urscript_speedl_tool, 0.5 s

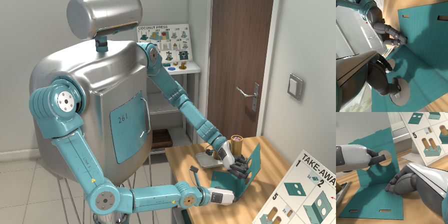R 219 830 983, 37 52 77, 90 -1 -43, 0, tips 18 41 125, 17 51 126, 6 44 70. L 297 764 1017, 88 43 -19, 21 0 98, 15, tips 17 -25 108, 17 -65 108, 6 -45 63. Base. Camera 843, 0 45 89, 100 1 0

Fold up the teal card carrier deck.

speedl(in_tool([0.000, 0.000, 0.000, 0.00, 0.00, 0.00]), a=5) # right
rq_move(255) # right
set_thumb([0.000, 0.000, 0.000]) # right
set_index([0.000, 0.000, 0.000]) # right
set_middle([0.000, 0.000, -0.009]) # right
speedl(in_tool([0.004, 0.001, -0.049, 0.00, -0.46, -0.01]), a=5) # left
rq_move(253) # left
set_thumb([0.000, 0.000, 0.000]) # left
set_index([0.000, 0.000, 0.000]) # left
set_middle([0.000, 0.000, 0.000]) # left
set_base([0.000, 0.000, 0.000])
